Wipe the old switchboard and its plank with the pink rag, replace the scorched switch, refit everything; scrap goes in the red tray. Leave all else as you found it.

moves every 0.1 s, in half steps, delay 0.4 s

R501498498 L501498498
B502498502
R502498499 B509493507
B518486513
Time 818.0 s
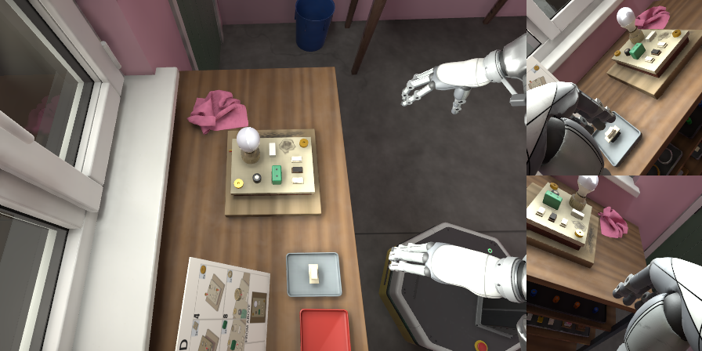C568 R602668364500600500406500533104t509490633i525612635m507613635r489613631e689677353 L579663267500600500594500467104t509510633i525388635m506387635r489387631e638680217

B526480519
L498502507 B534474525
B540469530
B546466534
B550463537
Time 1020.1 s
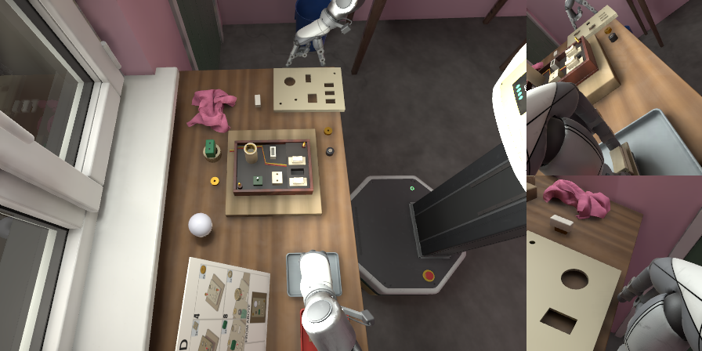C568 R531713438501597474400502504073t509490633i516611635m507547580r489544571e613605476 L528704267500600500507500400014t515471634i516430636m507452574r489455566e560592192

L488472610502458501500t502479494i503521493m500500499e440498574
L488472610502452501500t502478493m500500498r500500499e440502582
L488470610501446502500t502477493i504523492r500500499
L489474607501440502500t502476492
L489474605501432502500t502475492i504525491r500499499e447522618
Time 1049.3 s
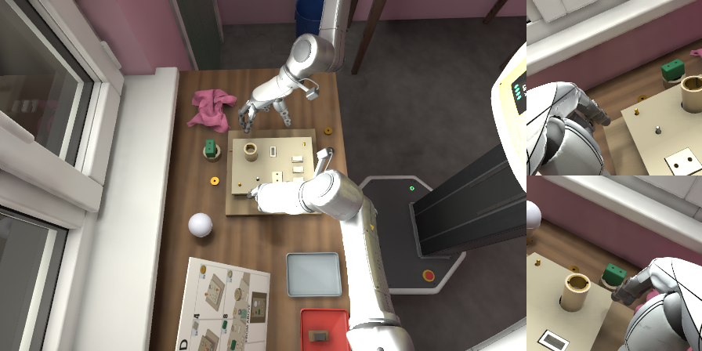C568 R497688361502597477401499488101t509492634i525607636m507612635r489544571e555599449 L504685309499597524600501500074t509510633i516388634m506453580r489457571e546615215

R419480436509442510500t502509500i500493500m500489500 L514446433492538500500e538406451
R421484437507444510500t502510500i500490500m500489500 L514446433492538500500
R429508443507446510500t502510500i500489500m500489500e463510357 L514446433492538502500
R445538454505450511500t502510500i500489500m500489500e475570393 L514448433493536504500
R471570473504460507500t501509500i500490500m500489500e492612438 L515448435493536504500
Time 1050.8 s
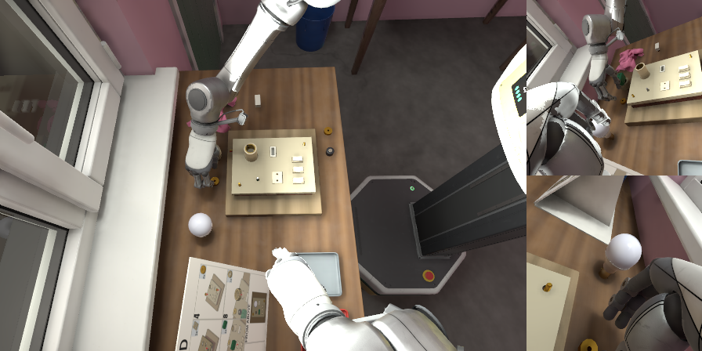C568 R460699331500600500467500405030t515527634i526574635m507574635r489544571e528598390 L512647257500600502555502417074t509510633i516388634m506453580r489457571e579546189

hold
hold
hold
hold
R504498505 L504498507
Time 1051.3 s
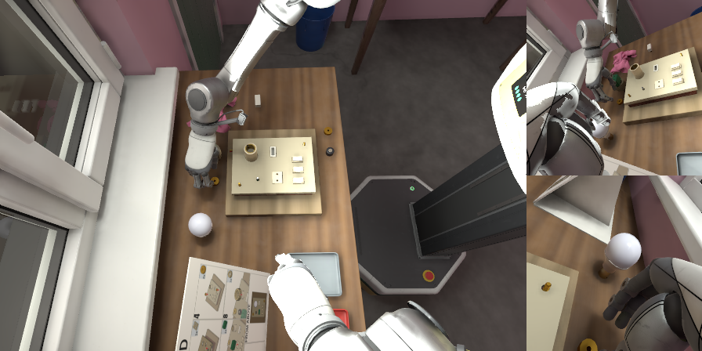C568 R460700331500600500467500406032t515527634i526575636m507575635r489543571e528598390 L513645254500600500551500414074t509510633i516388634m506453580r489457571e581543189

hold
hold
hold
hold
hold
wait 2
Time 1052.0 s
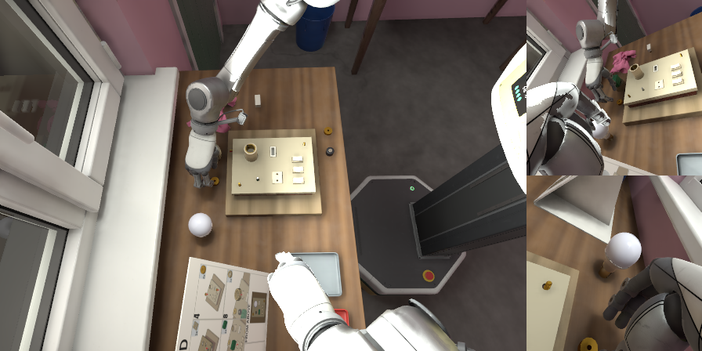C568 R460700332500600500467500406032t515527634i526575636m507575635r489543571e528598391 L513645255500600500551500414074t509510633i516388634m506453580r489457571e581543189

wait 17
R502534501e507556490
R501566504e518598484
R504566505e522596483
R503540503e518568484
R505520503e511540486
Re505520490
hold
R504498501t500502500i500497500m500499500
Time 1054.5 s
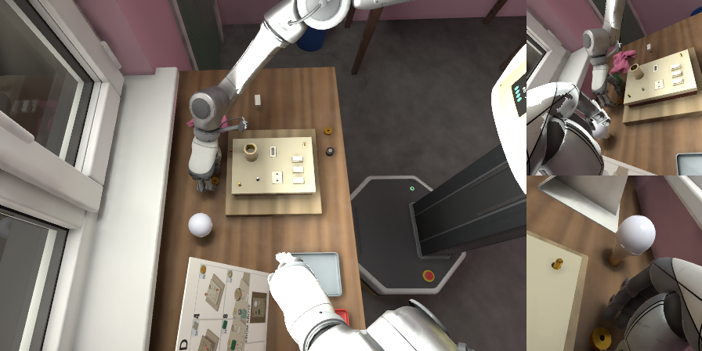C568 R460710332500600500467500406032t515527634i526575636m507575635r489543571e530612389 L513645255500600500551500414074t509510633i516388634m506453580r489457571e581543189

Rt501505500i500494500m500495500
Rt501508500i500491499m500492500
R503498503t502510500m500490500
Rt501504500i500494500m500496500
Rt500500499i500499500m499500500
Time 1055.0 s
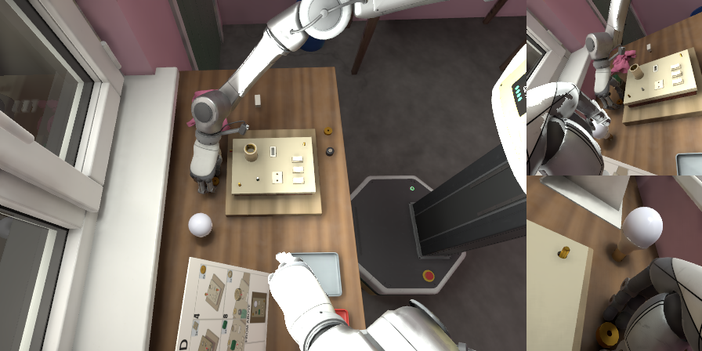C568 R460713332500600500467500406032t515527634i526575636m507575635r489543571e532616388 L513645255500600500551500414074t509510633i516388634m506453580r489457571e581542189

Rt501506498i499496499m500498499r500500499
Rt501514496i499494498m500495498r500500497
Rt502518495i498492497m500492497
Rt502517495r500500497
Rt501517495i498490497r500500497
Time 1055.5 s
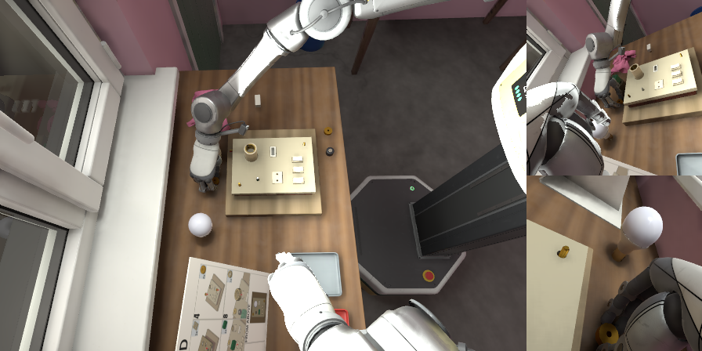C568 R460713332500600500467500406019t515532635i526568636m507568635r489543571e532616388 L513645255500600500551500414074t509510633i516388634m506453580r489457571e581542189

Rt501516495r500500497
Rt501516495r500500497
Rt501516495r500501497
Rt501516495r500501497
Rt501516495r500501497
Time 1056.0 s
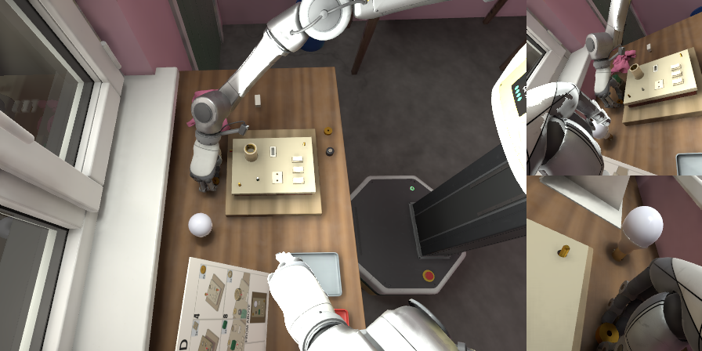C568 R460713332500600500467500406016t516534634i525568635m507566635r489543567e532616388 L513645255500600500551500414074t509510633i516388634m506453580r489457571e581543189

Rt501516495r500501497
R504478501500498500500t501516495
R506440500500494500500t501516495r500501499
R518412497500482500500t501516495r500502499
R542414488500464500500t501516495
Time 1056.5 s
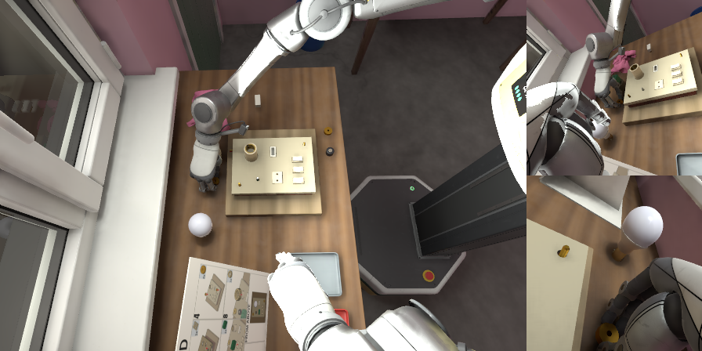C568 R460713332500600500467500406016t516534634i525568636m507566635r489545563e532616388 L513645255500600500551500414074t509510633i516388634m506453580r489457571e581543189

R562424478499452498500t501516495
R573434472501446498500t501516495
R569456474501446498500t501516495
R557492479499450498500t501516495
R540512486499464496500t501516495
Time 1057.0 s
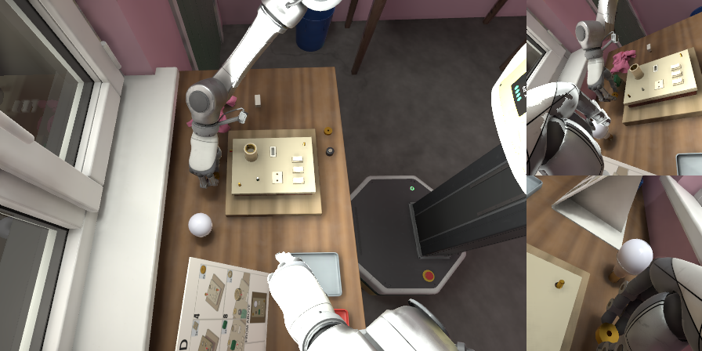C568 R464698330499600500481500402016t516534634i525568636m507566635r489547560e529601393 L513645255500600500551500414074t509510633i516388634m506453580r489457571e581543189

R522510496499484496500t501516495
Rt501516495
Rt501516495
Rt501516495
Rt501516495
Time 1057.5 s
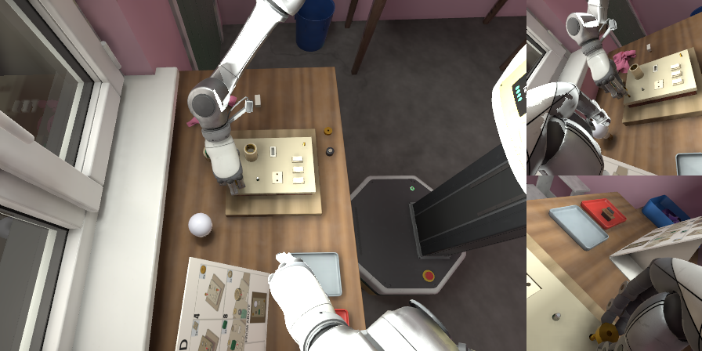C568 R479691324499600500525500403016t516534634i525568636m507566635r489547560e527594391 L513645255500600500551500414074t509510633i516388634m506453580r489457571e581543189

Rt501516495
Rt500516495
R502498501t500516495
Rt500516495 L503498503
Rt500516495e502516499
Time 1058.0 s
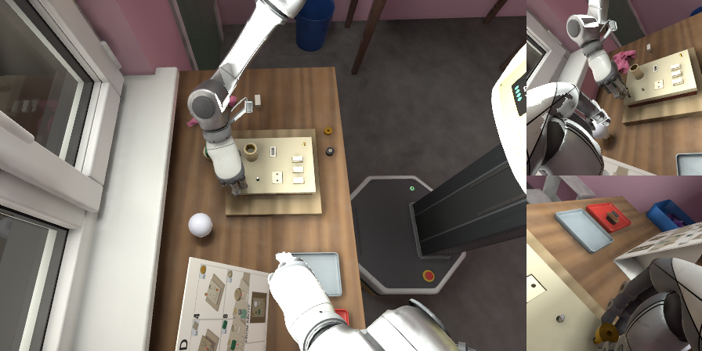C568 R479691324500600500526500404016t516534634i525568636m507566635r489547560e527595391 L513645255500600500551500414074t509510633i516388634m506453580r489457571e581542189

R502498501500498500500t500516495e504536505
Rt500516495e508548512
Rt500516495e510550514
Rt500516495e512550511
Rt500516495e512552507
Rt500516495e514552504
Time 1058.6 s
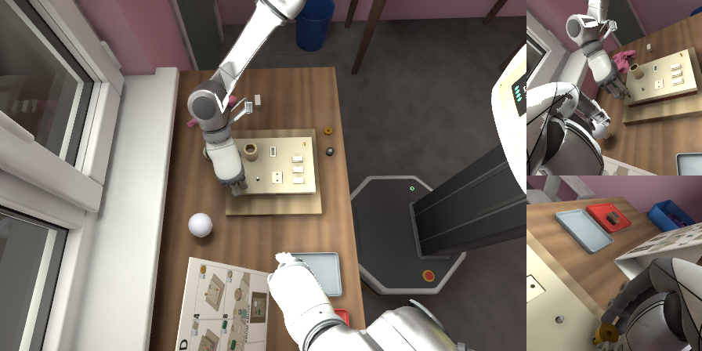C568 R479691323500600500527500404016t516534634i525568636m507566635r489547560e528597392 L513645255500600500551500414074t509510633i516388634m506453580r489457571e581543189

Rt500516495e515554500
Rt500516495e513550496
Rt500516495e514546492
Rt500516495e516546489
Rt500516495e517546487
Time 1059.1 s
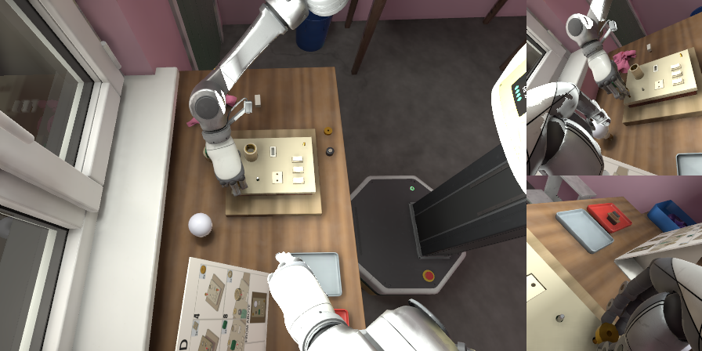C568 R479691324500600500527500404016t516534634i525568636m507566635r489547560e531609397 L513645255500600500551500414074t509510633i516388634m506453580r489457571e581543189

Rt500516495e516544483
Rt500516495
Rt500516495e505512488
Rt500516495
Rt500516495
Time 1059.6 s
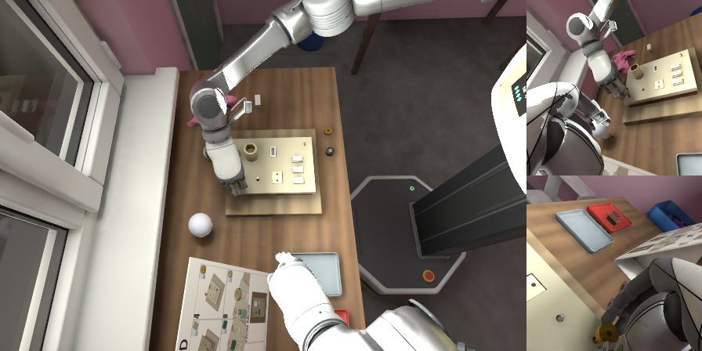C568 R479691324500600500527500404016t516534634i525568636m507566635r489547560e535624396 L513645255500600500551500414074t509510633i516388634m506453580r489457571e581543189

Rt500516495
Rt500516495
Rt500516495
Rt500516495
Rt500516495
Rt500516495
